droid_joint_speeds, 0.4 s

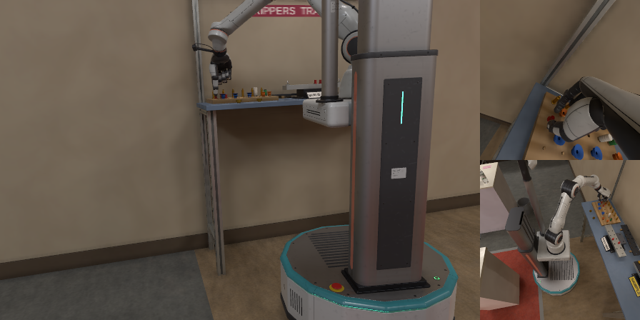R joints -54 33 85 -60 55 68, 558 516 907, 4 0 -100, 100 -1 4, 7, tips 30 43 177, 30 88 178, 8 57 91, -14 53 83, -30 53 78. Torso joints 456. Base. Camera -1203 553 934, 97 -7 -21, -9 -100 -5

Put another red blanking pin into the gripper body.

[0.00, 0.03, 0.02, -0.02, -0.05, 0.07, 0.94, 0.000, 0.000, 0.000, 0.000, 0.000, 0.000, 0.000, 0.000, 0.000, 0.000, 0.000, 0.000, 0.000, 0.000, 0.000, 0.000, 0.000, 0.000, 0.000]
